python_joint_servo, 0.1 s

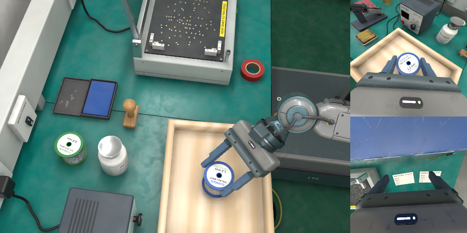R joints 46 0 65 0 -110 0, 724 -239 181, 0 0 -100, 0 -100 0, 110. L joints -18 41 106 -8 -54 66, 479 559 75, 62 48 -62, 62 -79 0, 63. Torso joints 818. Camera 550 843 808, 4 -49 -87, -99 -13 3
right.servo_j([0.795, 0.001, 1.130, 0.000, -1.924, -0.001])
right.gripper.move(0.110)
left.servo_j([-0.312, 0.715, 1.847, -0.132, -0.947, 1.157])
left.gripper.move(0.063)
torso.move(0.818)

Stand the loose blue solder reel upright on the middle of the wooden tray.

right.servo_j([0.794, 0.001, 1.132, 0.000, -1.925, -0.001])
left.servo_j([-0.310, 0.681, 1.811, -0.162, -0.912, 1.151])
left.gripper.move(0.054)
